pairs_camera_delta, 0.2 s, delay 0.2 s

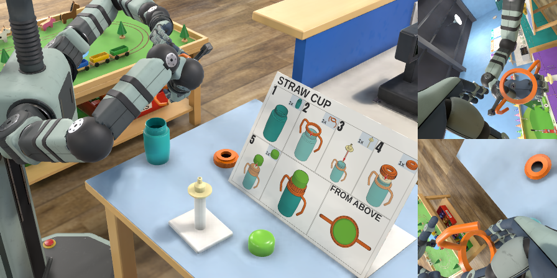R -100 -158 1413, -51 -46 72, 27 72 64, 64, tips 13 2 105, 18 79 105, 3 78 105, -10 74 102. L -88 -226 1452, 65 64 -42, 50 5 86, 81, tips 13 9 104, 18 -86 105, 3 -88 105, -11 -88 102. Base. Camera 902, 0 -82 -57

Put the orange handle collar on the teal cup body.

R: position x=+6 y=-6 z=-38 rotation rx=+3.1 ry=+0.2 rz=+14.4 grip=-14 thumb thumb_x=+0 thumb_y=+11 thumb_z=+1 index index_x=-1 index_y=-7 index_z=+0 middle middle_x=+0 middle_y=-4 middle_z=+0 ring ring_x=+0 ring_y=+0 ring_z=+0 | L: position x=-13 y=+19 z=-22 rotation rx=+1.0 ry=+17.2 rz=-2.1 thumb thumb_x=+0 thumb_y=+0 thumb_z=+0 index index_x=+0 index_y=-1 index_z=+0 middle middle_x=+0 middle_y=+0 middle_z=+0 ring ring_x=+0 ring_y=+0 ring_z=+0 | base forward=+0 left=+0 turn_left=+0.0
